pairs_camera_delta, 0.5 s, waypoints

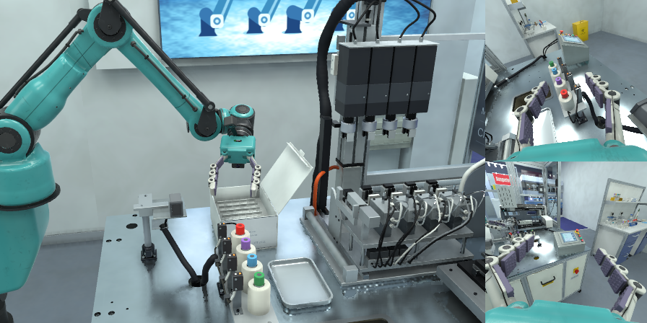R -683 46 702, 94 19 -28, -33 51 -80, 116. L -20 60 1066, -7 67 -74, -100 -3 7, 76. Camera 708, 0 -93 -38

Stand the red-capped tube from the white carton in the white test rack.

R: position x=+0 y=+0 z=+0 | L: position x=-19 y=-34 z=+14 rotation rx=-0.4 ry=+0.5 rz=-0.2 grip=+4
